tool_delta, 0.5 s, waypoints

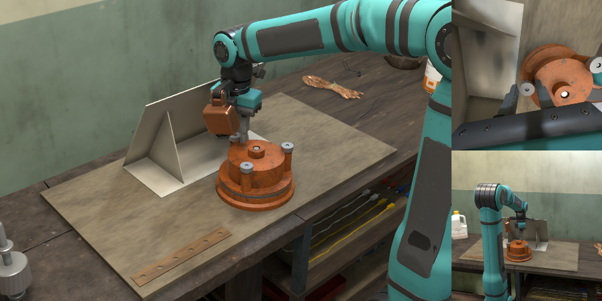R 25 717 1185, 0 100 0, 89 0 -46, 35. Camera 841, 0 54 84, 100 0 0

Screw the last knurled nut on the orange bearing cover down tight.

R500500500500500459500
